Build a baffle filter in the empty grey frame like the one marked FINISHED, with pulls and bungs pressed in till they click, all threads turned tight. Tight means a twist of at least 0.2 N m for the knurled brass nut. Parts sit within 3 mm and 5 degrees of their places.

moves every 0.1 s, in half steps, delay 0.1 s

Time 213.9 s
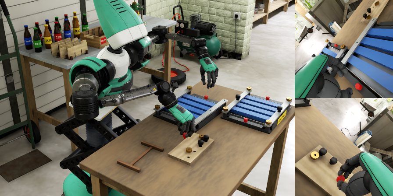C527 R533717587502600499587498451009t515535623i524558625m507559625r490541557l479541552e438665552 L573710693505600494457508590034t515478624i524429625m506429625r490460566l478461560e515673788

R488500610500504500500e574480520
R489500612500504500500e581480525
R489500612500506500500t504524490r500502499l500500499e591482536
R486500611500506500500e595482547
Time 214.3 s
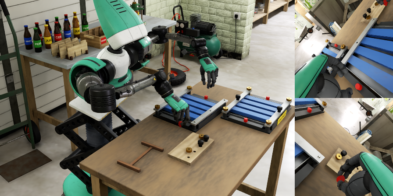C527 R530717611502600498585497448009t515535623i524558625m507559625r490542556l478542551e453661557 L573710693505600494457508590034t515478624i524429625m506429625r490460566l478461560e515673788

R487502608500504500500e591482554
R488510599500504500500
R489518583500504500500
R495524550
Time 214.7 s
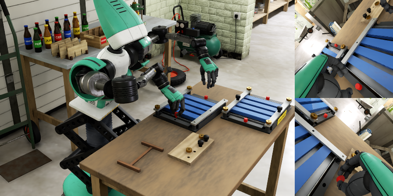C527 R528718633503600497583496444009t515535623i524558625m507559625r490543556l478542551e473657568 L573710693505600494457508590034t515478624i524429625m506429625r490460566l478461560e515673788

R498522522
R498514505502500499500
hold
R499500498
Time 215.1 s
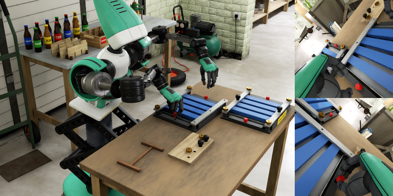C527 R527722638503600498582496444009t515535623i524558625m507559625r490543556l478542551e480660573 L573710693505600494457508590034t515478624i524429625m506429625r490460566l478461560e515673788

hold
Rt504525489i497486494m499487494
R500504500497500499500
R500508500495502496500t504526488
R500508500
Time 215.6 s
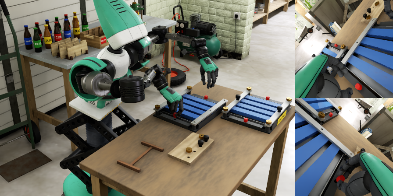C527 R527723638504600497582495444009t515535623i525558625m507559625r490543556l478542551e481660574 L573710693505600494457508590034t515478624i524429625m506429625r490460566l478461560e515673788

R498508501
R498508501
R500508500
R500508500
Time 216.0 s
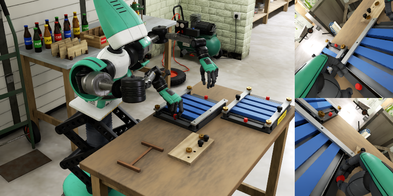C527 R527725638505600496582493443008t515535623i525558625m507559625r490543556l478542551e481661574 L573710693505600494457508590034t515478624i524429625m506429625r490460566l478461560e515673788

R500510500
R500514500
R499516498
R499514498
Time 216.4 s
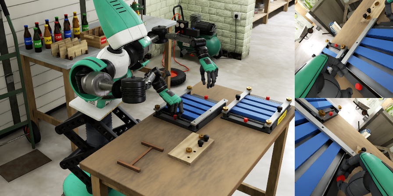C527 R527726638506600496582493443008t515535623i525558625m507559625r490543556l478542551e481661574 L573710694505600494457508590034t515478624i524429625m506429625r490460566l478461560e515673788

hold
hold
R499512498
R499516498
R497520499e504502503
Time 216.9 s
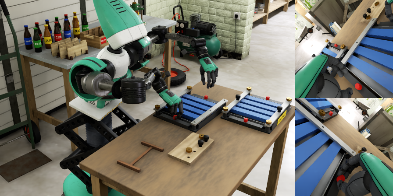C527 R527726638506600496582493443008t515535623i525558625m507559624r490543556l478542551e481662574 L573710694505600494457508590034t515478624i524429625m506429625r490460566l478461560e515673788

R497524499
R499528498
R499532498
R497534499
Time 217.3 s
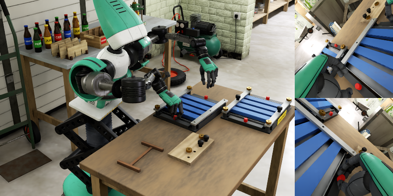C527 R527727638507600496582492443008t515537622i525558625m507560625r490543556l478542551e482661575 L573710694505600494457508590034t515478624i524429625m506429625r490460566l478461560e515673788

R499532498
hold
R501532497
Rt504525490i496487495
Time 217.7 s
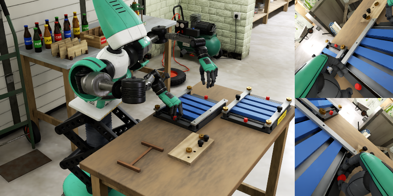C527 R527728638507600496582492443008t515536622i525558625m507560624r490543556l478542551e482662575 L572710694505600494457508590034t515478624i524429625m506429625r490460566l478461560e515673788

R501528497
R501522497
R499512498
R500508500
R502504499
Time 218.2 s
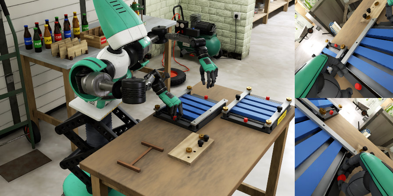C527 R527728638506600496582493443008t515536622i525558625m507560625r490543556l478542551e482662574 L573710694505600494457508590034t515478624i524429625m506429625r490460566l478461560e515673788

hold
hold
R500502500
R500500500
R502498499
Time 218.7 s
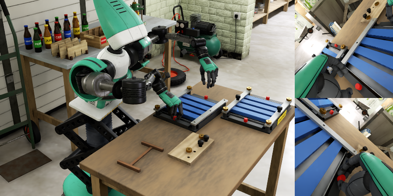C527 R527728638505600496582493443008t515536623i525558625m507560625r490543556l478542551e482662575 L573710694505600494457508590034t515478624i524429625m506429625r490460566l478461560e515673788

R502496499
Rt503518493i497489496m499489495
Rt503520492
Rt503523490i497487495m499488494
Rt504526488i496486494m499487493
Rt503520492i497489496m500490495
R499498498t501507498i499496499m500497499
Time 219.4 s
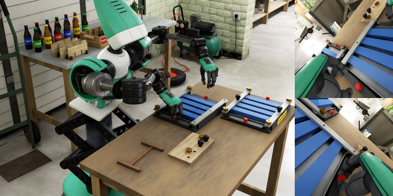C527 R527727638505600496582494443008t514536623i524558625m505560625r490543556l478542551e482662574 L573710694505600494457508590034t515478624i524429625m506429625r490460566l478461560e515673788

Rt500499500i501500500m501501500
Rt500499500i500501500m500501500
Rt500498500i500502500m500502500
R500500500t500498500i500502500m500502500
Rt500495500i500507500m500505500r500499501l500499501
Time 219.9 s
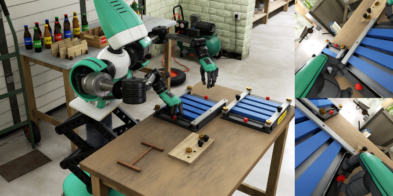C527 R527727638505600496582493443014t514533623i525561626m506562625r490543556l478542551e482662574 L573710693505600494457508590034t515478624i524429625m506429625r490460566l478461560e515673788

Rt500494501i499506500m500505500r500499502
Rr500498506l500499504
Rt501498501r500499504l501499503
Rr500499506l501499506
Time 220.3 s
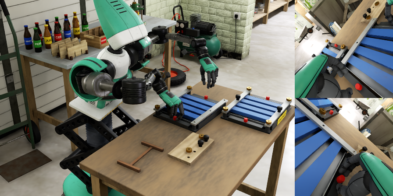C527 R527727638505600496582493443025t514527624i524567626m506567625r490542558l478540552e482662574 L573710693505600494457508590034t515478624i524429625m506429625r490460566l478461560e515673788

Rr500499505
Rr500499503l501500504
Rr500500502
Rr500500501
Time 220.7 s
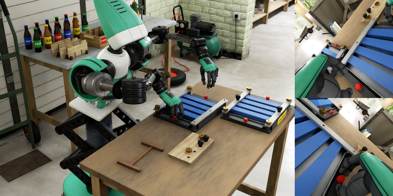C527 R527727638505600496582493443026t515527625i524567626m506567625r490540565l479539559e482662574 L573710693505600494457508590034t515478624i524429625m506429625r490460566l478461560e515673788

R500488500
R500474496500498500500t500498500i500502500m500502500e490484494
R502460474500490500500t500496500i500504500m500504500e463474472
R507454449501482502500t500496500
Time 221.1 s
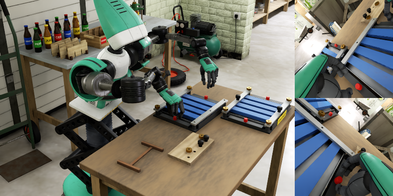C527 R527722636505600496584494446029t515525625i524569626m506569625r490540566l479540559e478659572 L573710694505600494457508590034t515478624i524429625m506429625r490460566l478461560e515673788

R512466419501476502500
R514486398502472504500
R517496390502470504500e379518437
R517498390499468503500e385522452
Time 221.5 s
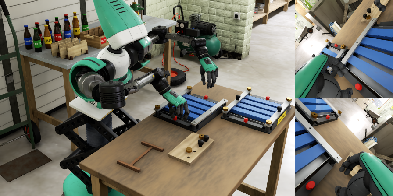C527 R530718619503600498592496461034t515523625i524571626m506571625r490540566l479540559e462659560 L573710693505600494457508590034t515478624i524429625m506429625r490460566l478461560e515673788

R515498391499468503500e397522468
R515500391501470502500e410518479
R517498390501470502500
R516498392499470503500
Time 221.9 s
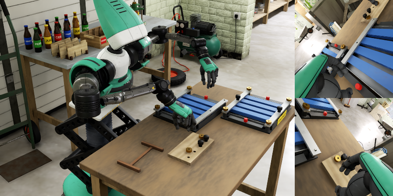C527 R534718592501600499599499486034t515523625i524571626m506571625r490540566l479540559e436664552 L573710693505600494457508590034t515478624i524429625m506429625r490460566l478461560e514673788

R514502402498472501500
R512506415500474500500
R509512443500482500500
R505514470498492501500
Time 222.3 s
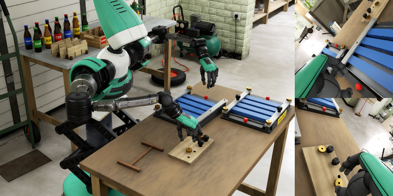C527 R536719574500600500600500504034t515523625i524571626m506571625r490540566l479540559e431667552 L573710693505600494457508590034t515478624i524429625m506429625r490460566l478461560e515673788

R502510490498496501500
hold
R498500501
hold
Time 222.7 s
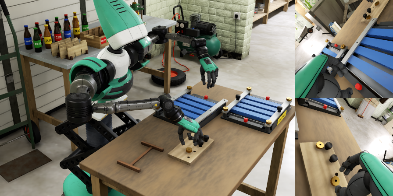C527 R537721573500600499600500506034t515523625i524571626m506571625r490540566l479540559e431668552 L573710693505600494457508590034t515478624i524429625m506429625r490460566l478461560e515673788

L499500498
R501510502 L497500490500496500500
R501520502 L494502476500490500500
R500528500 L490504455500482500500
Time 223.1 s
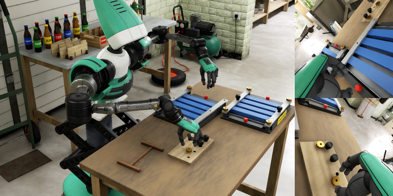C527 R537722573500600499600500506034t515523625i524571626m506571625r490540566l479540559e431668552 L573710692505600494455508589034t515478624i524429625m506429625r490460566l478461560e515673787

R500530500t500504500i500496500m500497500 L488504438501474502500
R500526500t500507500i500494500m500495500 L486504426501468502500e561498457
R498518501i500494500m500495500 L485506415501464502500e571494442
R497510499t500505500i500494500m500495500e503496501 L484506414500462500500
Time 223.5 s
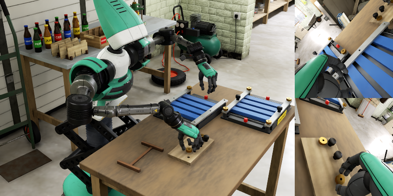C527 R537728573500600499600500506025t515527625i524566626m506568625r490540566l479540559e432670551 L570711678505600495438506578034t515478624i524429625m506429625r490460566l478461560e524673781

Rt500501500i500499500m500499500 L482506414500460500500
Rt501507498i499496499m500497499r500500499l500500499 L482504414498460501500
R500500500t501514496i499494498m500495498r500500497l500500497 L481506413499462503500
Rt501517494i499491497m500493497 L481506413499462503500
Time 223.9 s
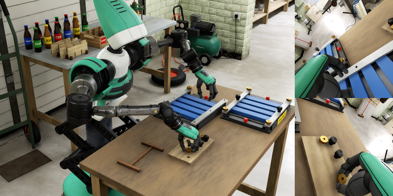C527 R536729573500600499600500506019t515530624i524564626m506565625r490540565l479540559e432669552 L566713659504600497418505557034t515478624i524429625m506429625r490460566l478461560e540671764

R500496500m500493497r500500497l501500497 L482506414501462502500
R498488501t501516495i498490497m500491497r500500497 L482506414501462502500
R498474501l501501498 L482506414500462500500e522492373
R500450500t502517495i498490497r500500497l500500498 L482506414500462500500e509492371
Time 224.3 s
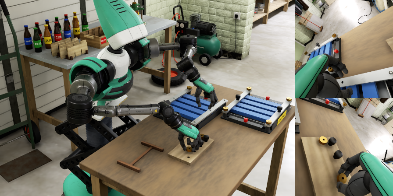C527 R536727573500600499600500506017t515532624i524563625m506564625r490540561l479540555e432669552 L563714640503600498405503531034t515478624i524429625m506429625r490460566l478461560e551671737

R498430501500496500500l500500498 L482506414500462500500e498496375
R488422502500484500500t502518494m500491496r500501497l500500498 L481508415499462503500e486502379
R474424502500472500500i498490497l500501498 L481506415499464503500e476504381
R452444503502466499500 L480506414500464500500e466506383
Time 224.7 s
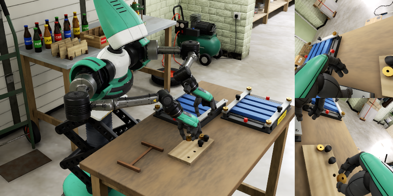C527 R535713573500600499599500514017t515532624i524563625m506564625r490541558l479540553e430666552 L559716622501600499400501502034t515478624i524429625m506429625r490460566l478461560e551670710

R432466504503464501500t501518494r500501499l500501499 L482506414500464500500e454506386
R420484503501462502500 L484508422500466500500e447506399
R419494504500464500500 L486510435498470501500e447506412
R426506505500468500500r499501499 L490516455498480501500
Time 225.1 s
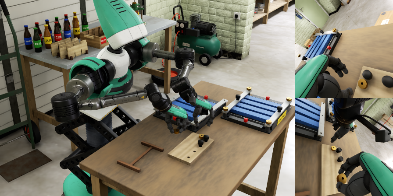C527 R518706574501600499590500543017t515532624i524563625m506564625r490542557l478541551e415669553 L555718603500600500404500474034t515478624i524429625m506429625r490460566l478461560e539672681

R438510503501472502500 L497518477500488500500
R461514503501480502500 L500512491
R479516502501490502500
hold
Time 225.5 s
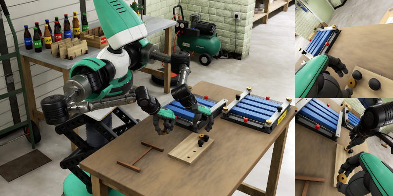C527 R509709574500600500583500556017t515532624i524563625m506564625r490542556l478541551e408671555 L555721599500600500405500468034t515478624i524429625m506429625r490460566l478461560e535673676

hold
R500500500
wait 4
L498498501
hold
hold
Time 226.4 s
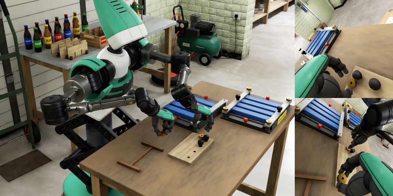C527 R508710574500600500583500556017t515532624i524563625m506564625r490542556l478541551e408671555 L555721599500600500405500469034t515478624i524429625m506429625r490460566l478461560e535673677

hold
L501508502498500501500
L499518503
L499526503
L500530500t500497500i500503500m500502500
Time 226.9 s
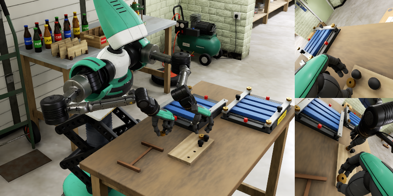C527 R508710574500600500583500556017t515532624i524563625m506564625r490542556l478541551e408671555 L555724600500600499405500469034t515478624i524429625m506429625r490460566l478461560e536675677

L499524498t500495500i500505500m500507500
L497516499t500495500i500505500m500504500
L498508501t500496500i500505500m500504500
Lt500496500i500505500m500504500
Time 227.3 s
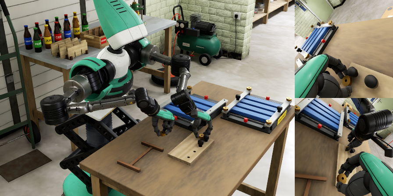C527 R508710574500600500583500556017t515532624i524563625m506564625r490542556l478541551e408671555 L554728599500600499405500469024t515473624i524434625m506434625r490460566l478461560e536677677

hold
L500500500m501500500
Lt501490497i499504498m500503498r500500498l501500498
R501500502 L500498500t502483494i498508497m500506497r500500497
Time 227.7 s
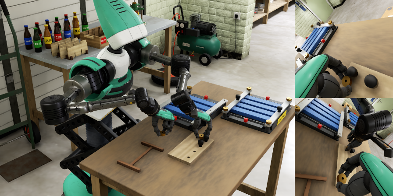C527 R508710574500600500583500556017t515532624i524563625m506564625r490542556l478541551e408671555 L555728599500600499405500469020t515472624i524437626m506436625r490460566l478461560e536677677

R507500510 L500486500t502481494i498509497m499508497r500500497l501500497
R517502523 L501472502i498510497m500509497r500500497
R534504543 L506450512r500500497l501500497
R552506561 L514434527m500508497r500500497e519452528
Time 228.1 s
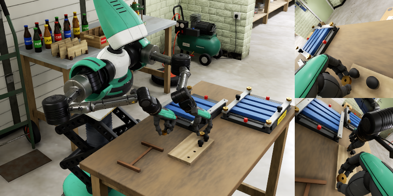C527 R511710578500600500583500556017t515532624i524563625m506564625r490542556l478541551e410671554 L555724600500600499405500469017t515469624i523437625m506437625r490460562l479461557e536676677

R564506575500498500500 L529442555r500500497l500500498e534436552
R569508584 L541464582500500500500r500499497l500500498e545446578
R573510588e594474498 L548486597e547470595
R573508588e598472505 L552496599i499510497l500499498e542488598
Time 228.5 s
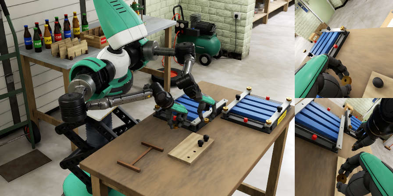C527 R527712596499600500582501557017t515532624i524563625m506564625r490542556l478541551e431666552 L563714616500600499405500469017t515469624i523437625m506437625r491459558l479461553e545664694

R572508586 L552500599r499499499e534498600
R571510585 L549500598e526500597
R566510578 L549498598e518498599
R556514568 L549500598r500499499l500499499e511502598
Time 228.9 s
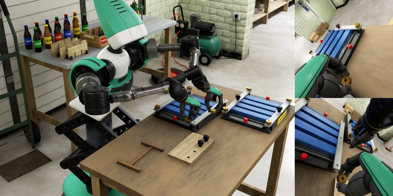C527 R541714613499600500582501557017t515532624i524563625m506564625r490542556l478541551e448662555 L573714635500600499405500469017t515469624i524437625m506437625r490459557l479460552e550664710

R537516544 L551500597e504504597
R518516522 L549500598e496502592
R505512506t500518494m500492497 L548498597e490504593
L547496595e484504590
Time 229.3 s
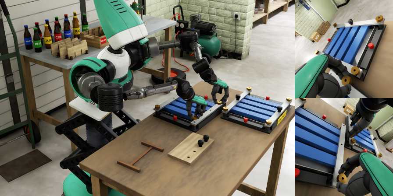C527 R548718621500600500582501557017t515532624i524563625m506564625r490542556l478541551e460661559 L584714656500600499405500469017t515469624i524437625m506437625r490458556l478459551e551664732

L545504590e482508577
L538508577e482510564
L526512550e487510540
L513514525e492504520
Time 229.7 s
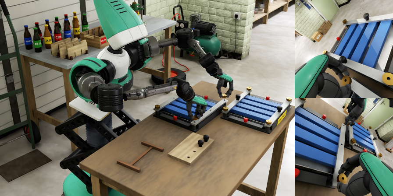C527 R548718621500600500583500556017t514532624i524563625m506564625r490542556l478541551e460661559 L593715674500600499405500469017t515469624i524437625m506437625r490458556l478459551e547666749

L505510509
hold
hold
hold
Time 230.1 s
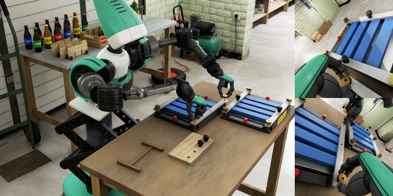C527 R548718621500600500583500556017t514532624i524563625m506564625r490542556l478541551e460661559 L594717676500600499405500469017t515469624i524437625m506437625r490458556l478459551e546667751

R498502501 L497502499499500498500
R496506500499500498500t502519493i498489496m500491496 L497506499498500496500t502482494i498510497m500509496r500499499
R496510500 L497510499
R498510501 L498510501
R500508500 L500508500
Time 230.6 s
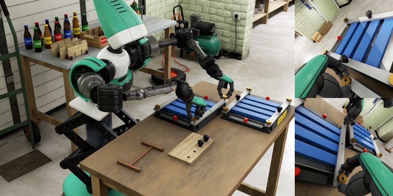C527 R547719621501600499583500556017t514532624i524562625m506564625r490542556l478541551e460662559 L594719676502600498405501469017t515469624i524437625m506437624r490457556l478459551e546667752

R500504500 L500506500
R498500501
R498500501500502500500 L500502500500502500500
R498500501500516500500 L500500500500518500500
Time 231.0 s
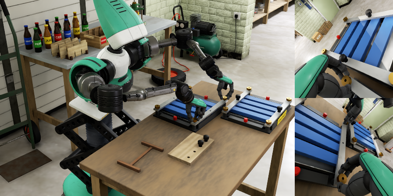C527 R547721621501600499583500556016t514532624i524562625m506564625r490542556l478541551e460662559 L594720676502600498405501469017t515469624i524438625m506437624r490457555l478459551e546668752

R498500501500536500500 L500500500500536500500
R498500501500558500500 L500500500500556500500
R498500501500574500500t504518494e517488511 L500500500502574499500
R498500501500584500500 L498500501502584499500e468506555
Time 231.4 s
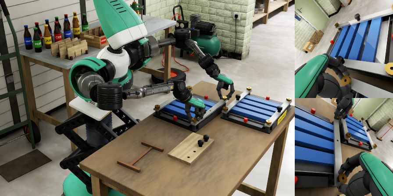C527 R547721621501600499594499534016t513532623i524562625m506565625r490542556l478541551e460659560 L594720676501600498400501493017t515469624i524438625m506437624r490457555l478459551e544669758

R498500501500592500500 L498500501500592500500
R501500502500598500500 L498500501500598500500
R499500503500596500500 L498500501499596498500
R498500501500592500500e568488557 L500500500499590498500
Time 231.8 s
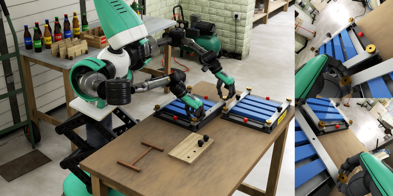C527 R548721621501600499595499468016t515532624i524563625m506564625r490542556l478541551e469657565 L594720676501600499418501557017t515469624i524438625m506437624r490457555l478459551e537671768

R498500501498590501500 L500500500500588500500
R498500501498590501500 L500500500500590500500
R498500501501592502500e555500562 L500500500500592500500
R498500501501600502500e551478575 L498500501500600500500
